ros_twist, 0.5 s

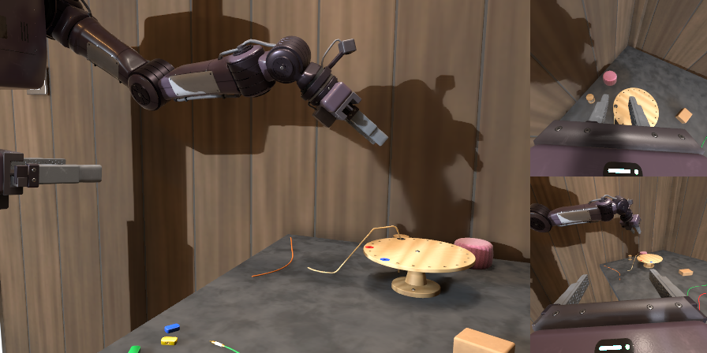R 430 -228 1025, 55 83 -8, 83 -55 1, 110. L 806 118 1056, 73 22 -65, 29 -96 0, 36. Camera 819 -752 1101, -24 96 -14, 97 24 0

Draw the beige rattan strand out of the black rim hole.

right_twist: {linear: {x: 0.000, y: 0.000, z: -0.084}, angular: {x: 0.00, y: 0.00, z: 0.00}}
right_gripper: {position: 0.110}
left_twist: {linear: {x: -0.001, y: 0.001, z: -0.085}, angular: {x: 0.00, y: 0.00, z: 0.00}}
left_gripper: {position: 0.036}
